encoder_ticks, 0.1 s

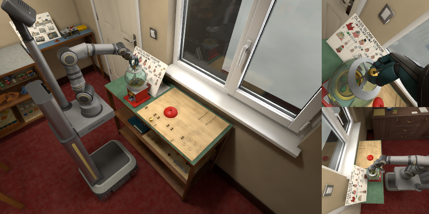R joints 36 -11 28 115 20 41 -25, 458 -1 1130, -2 0 -100, 99 11 -2, 16, tips 12 25 104, 21 54 105, 5 55 105. Torso joints 587. Base. Camera -182 -959 1920, 47 49 -74, 73 -69 0
2459,1926,2365,3358,2278,2512,1765,16,12,25,104,21,54,105,5,55,105,587,0,0,2048

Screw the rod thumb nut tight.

2711,1846,2692,3352,1999,2535,2421,2,14,38,101,19,46,103,5,47,102,588,0,0,2048
